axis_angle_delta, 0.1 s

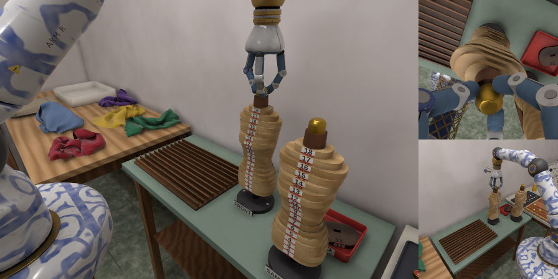R 621 -88 1113, 0 1 -100, -14 -99 -1, 23, tips 0 -19 145, 19 2 145, -12 17 145. Base. Camera 121 -441 1275, 60 67 -44, 73 -68 -4

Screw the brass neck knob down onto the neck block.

position: 0.0 0.2 1.6; rotation: -0.10 -0.01 -0.99 0.5; gripper: 2.4; thumb: 0.0 -0.2 0.0; index: -0.1 0.2 0.0; middle: -0.3 -0.1 0.0
base: 0.0 0.0 0.0
